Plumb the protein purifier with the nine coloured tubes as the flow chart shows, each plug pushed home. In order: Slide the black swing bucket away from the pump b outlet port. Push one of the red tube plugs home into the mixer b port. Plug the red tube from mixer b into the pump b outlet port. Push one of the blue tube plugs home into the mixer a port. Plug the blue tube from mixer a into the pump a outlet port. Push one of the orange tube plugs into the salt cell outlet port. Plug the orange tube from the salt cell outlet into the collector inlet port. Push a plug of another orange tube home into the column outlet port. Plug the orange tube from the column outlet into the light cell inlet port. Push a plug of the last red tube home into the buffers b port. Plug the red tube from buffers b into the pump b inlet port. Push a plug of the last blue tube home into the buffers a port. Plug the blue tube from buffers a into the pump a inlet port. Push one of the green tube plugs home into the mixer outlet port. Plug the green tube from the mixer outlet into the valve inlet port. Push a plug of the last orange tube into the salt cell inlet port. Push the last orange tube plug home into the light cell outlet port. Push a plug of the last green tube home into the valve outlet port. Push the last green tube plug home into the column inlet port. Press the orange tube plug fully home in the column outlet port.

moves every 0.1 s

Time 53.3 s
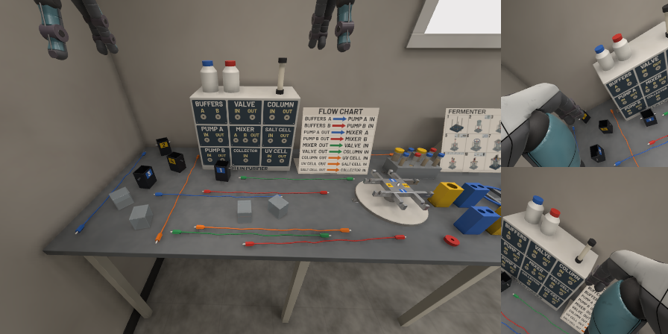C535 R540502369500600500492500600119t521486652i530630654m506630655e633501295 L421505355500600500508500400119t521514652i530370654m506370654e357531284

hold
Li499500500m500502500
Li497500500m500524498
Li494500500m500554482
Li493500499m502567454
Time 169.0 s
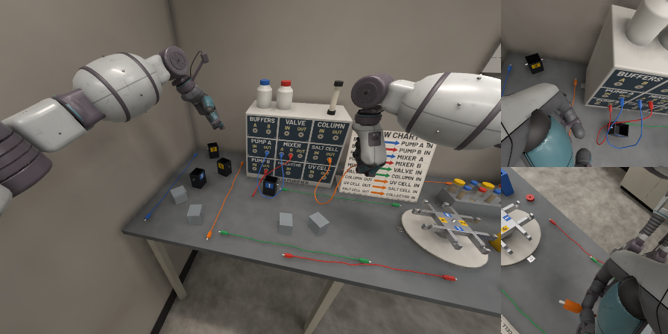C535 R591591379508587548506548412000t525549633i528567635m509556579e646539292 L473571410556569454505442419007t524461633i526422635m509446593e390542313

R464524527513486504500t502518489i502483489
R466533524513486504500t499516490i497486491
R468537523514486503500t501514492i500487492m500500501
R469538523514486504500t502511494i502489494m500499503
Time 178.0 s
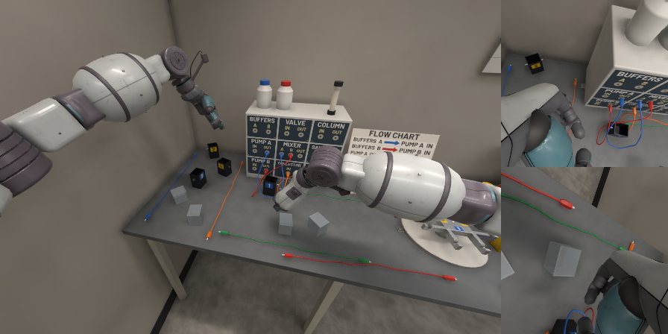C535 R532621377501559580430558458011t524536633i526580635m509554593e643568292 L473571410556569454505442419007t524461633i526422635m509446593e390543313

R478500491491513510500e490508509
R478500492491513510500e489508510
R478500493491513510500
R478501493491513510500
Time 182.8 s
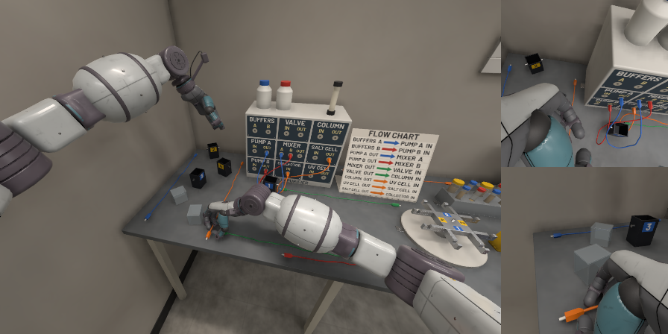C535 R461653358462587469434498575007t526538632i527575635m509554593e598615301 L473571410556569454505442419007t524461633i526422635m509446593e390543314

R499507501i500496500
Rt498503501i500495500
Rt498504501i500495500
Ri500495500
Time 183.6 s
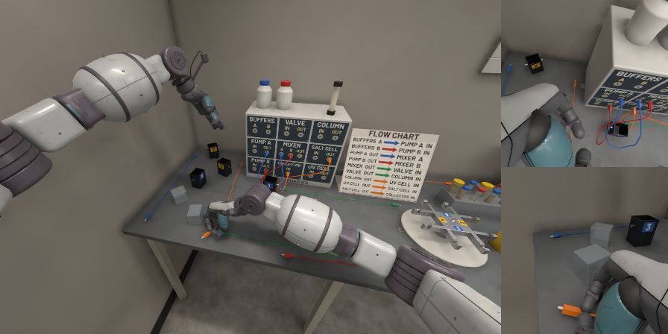C535 R461653358462587469434498575000t526542633i528564635m509554593e599615301 L473571410556569454505442419007t524461633i526422635m509446593e390543314

Rt498503499i500497498
Rt498504499i500496498m500500498
Rt498505498i501496497m500500497
R499502500t498506499i501495497m500500497
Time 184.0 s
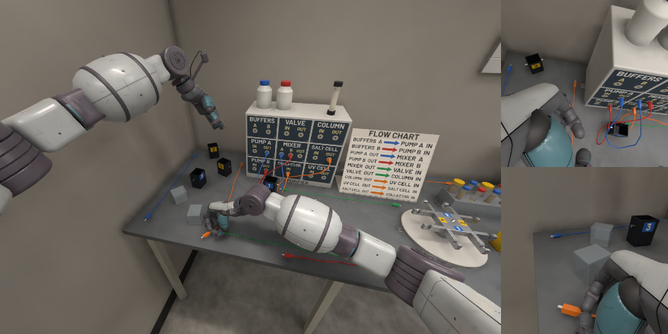C535 R461653358462587469434498575000t526543632i528563635m509554590e599615301 L473571410556569454505442419007t524461633i526422635m509446593e390543314

R499497500m500500497
R499489501t499506499i501494497
R500481501t500507498i501493496m500500498
R500475500t500507497i501493496m500500498
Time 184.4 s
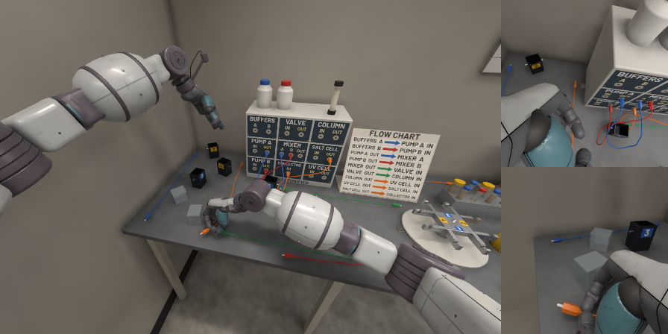C535 R461649358462587469434498575000t525545633i528563635m509555588e599614301 L473571410556569454505442419007t524461633i526422635m509446593e390542313

R500475500t500508497i501492495m500500497
R500484500i502492495m500500496
R500494500t501509497i502491495m500500496
Rt500509496i502490494m500500497
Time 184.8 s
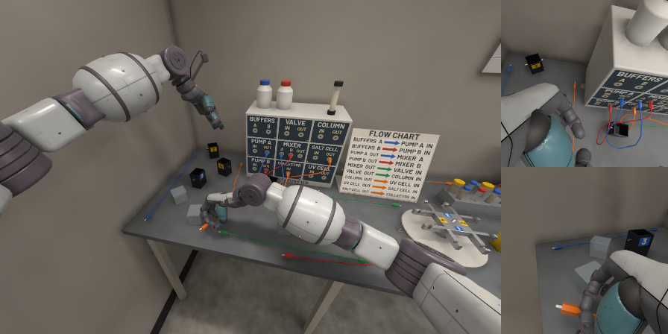C535 R461642358462587469434498575000t526546633i530563635m509555583e599612303 L473571410556569454505442419007t524461633i526422635m509446593e390543313

Rt500508496i500491494m500501497
Rt499506497i499494496m500500499
Rt499503498i499496497m500500501
Ri497496497m500499504
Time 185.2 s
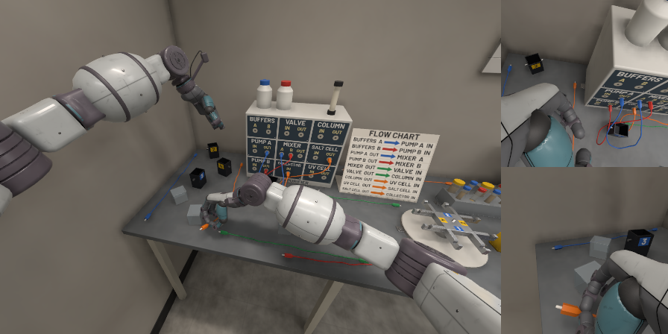C535 R461642358462587469434498575000t525545633i529563635m509555582e599612303 L473571410556569454505442419007t524461633i526422635m509446593e390543313

hold
Rt500505498i500495497m500500503
hold
Rt500506498i501494497
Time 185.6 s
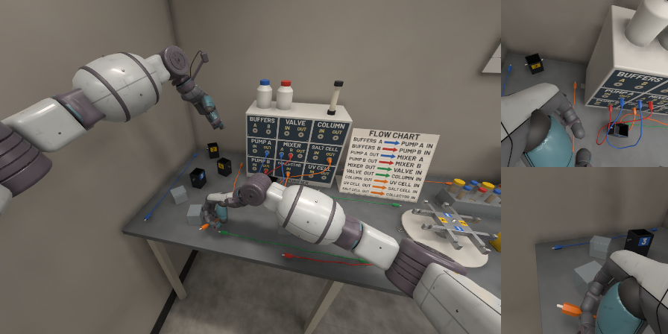C535 R461642358462587469434498575000t524545633i528563635m509554586e599612303 L473571410556569454505442419007t524461633i526422635m509446593e390543313

Ri501494496m500500499
Rt501507497i502493496
Rm500500498
Rt501508496i502492495
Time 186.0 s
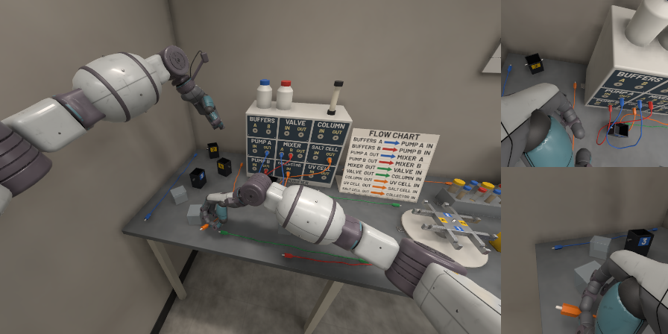C535 R461642358462587469434498575000t525545633i530562635m509555584e599612303 L473571410556569454505442419007t524461633i526422635m509446593e390543313

Rt500507497m500500498
Rt499506497i498494496m500500499
Rt499505498i497495497m500500501
hold
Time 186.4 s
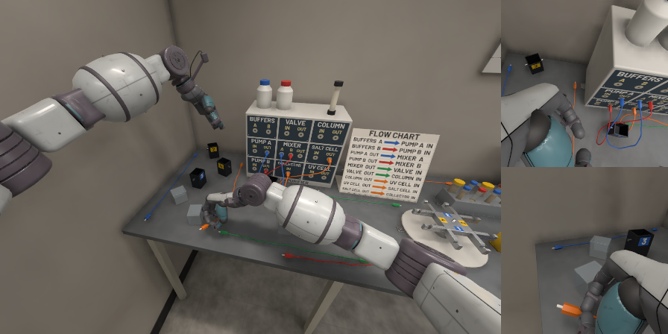C535 R461642358462587469434498575000t524545634i528563636m509554584e599612303 L473571410556569454505442419007t524461633i526422635m509446593e390543313

Rt501506497i502494496
Rt501507497i502493496
R500496500500501500500i501493495
R500479500499502500500t500508496i500492495m500500499
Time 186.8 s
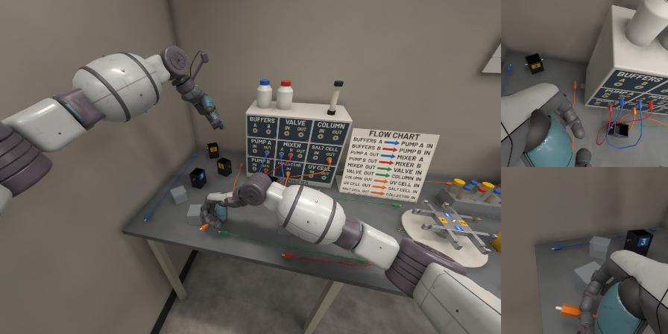C535 R461641358462587469434498575000t525545634i529563635m509555585e599612303 L473571410556569454505442419007t524461633i526422635m509446593e390543313

R501462500497504501500e503486509
R501450499495506503500t501509496i502491494m500500498e505483509
R502447497493509504500e505485508
R502445496492510504500t501510495i502490493m500501498
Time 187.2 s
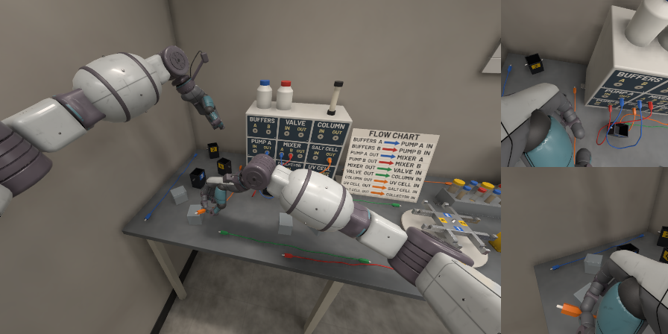C535 R461619357455583467443502582000t524545633i528563635m509555583e601606306 L473571410556569454505442419007t524461633i526422635m509446593e390542313

R503446496492510504500t501511495
R502444497492509504500i502489493
R503446496492509504500t501512494
R505445495492510504500i501488492e502480510
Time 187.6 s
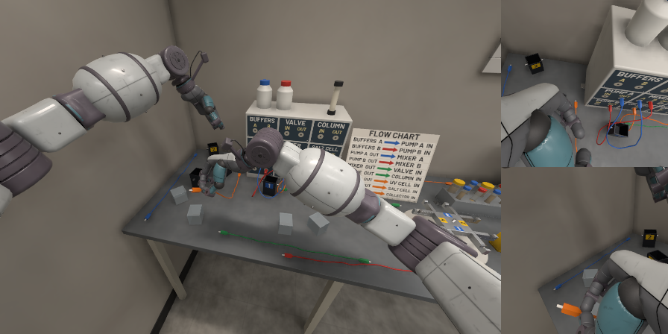C535 R462596355445576464455509589000t524545633i528563635m509556582e602600310 L473571410556569454505442419007t524461633i526422635m509446593e390543313

R508447493492510503500t502513494
R511446492493509504500t502513493i503487491
R514448490492509504500
R517449489492510504500t501514493i502486491
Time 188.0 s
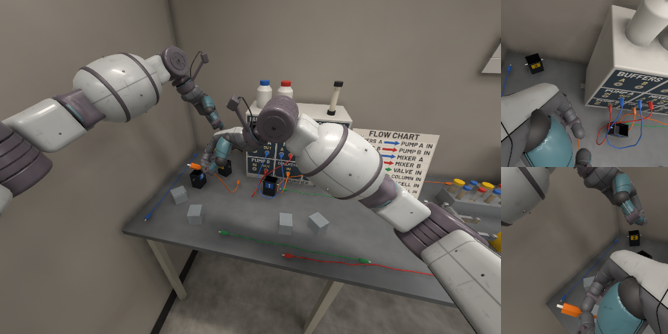C535 R467573351436568465468517593000t524545633i528563635m509556582e604592313 L473571410556569454505442419007t524461633i526422635m509446593e390543313

R519450489492510504500t502515492i503486490
R522451487492509504500i503485490m500499501e514477503
R524452486492509504500t502516492
R527453485492510503500t502516491i503484489
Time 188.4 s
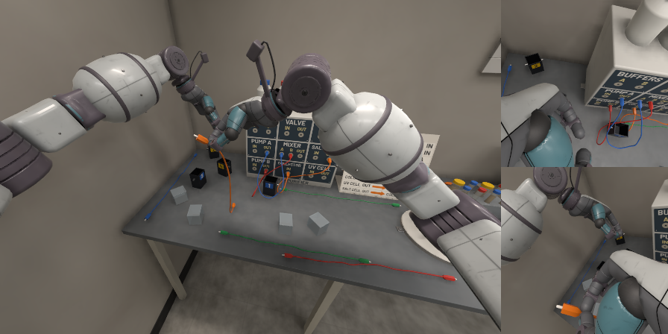C535 R475554347428561468479525594000t524545634i528563635m509555582e610583314 L473571410556569454505442419007t524461633i526422635m509446593e390543313

R527454484492509503500t502517491
R529455484492509504500i503484488
R531457483492509504500t502518490i503483488
R533458483492509504500
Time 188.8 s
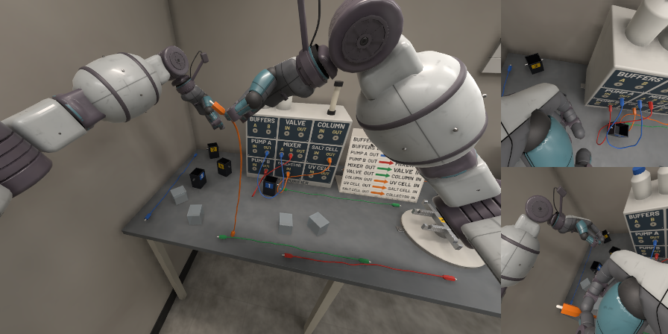C535 R489533339420553473492536593000t524546634i529563635m509555582e617574313 L473571410556569454505442419007t524461633i526422635m509446593e390543313

R535460484492509504500t503519489i504482487m500501499
R538462486492509504500
R542464488492509503500t503520489i504481486
R545467491492509503500t503520488
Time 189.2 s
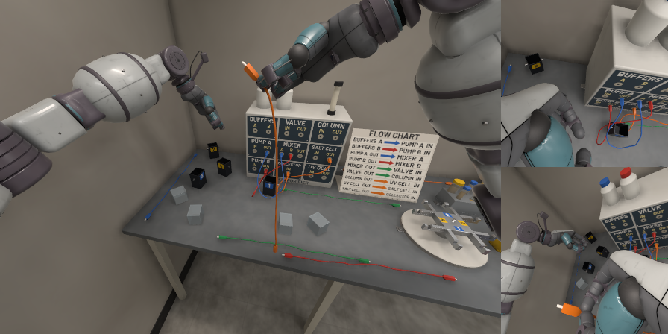C535 R505517333413545480503547588000t524546633i528562635m509555582e627565308 L473571410556569454505442419007t524461633i526422635m509446593e390543313

R548471493492509504500t503521488m500500499
R551476496492509504500i504480485
R553479499492509504500
R554483502492510504500t504522487i505479484
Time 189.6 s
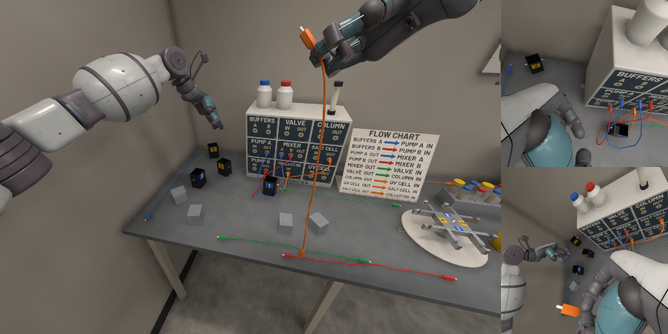C535 R524507332409539487512556582000t524546634i528562635m509555581e640560297 L473571410556569454505442419007t524461633i526422635m509446593e390543313

R554487504492510504500m500500499
R555492506492509503500t504523486i505479483
R555495508492509503500t503522487i504480485m500500499
R555498510493510504500t504524486i505478483m500500499
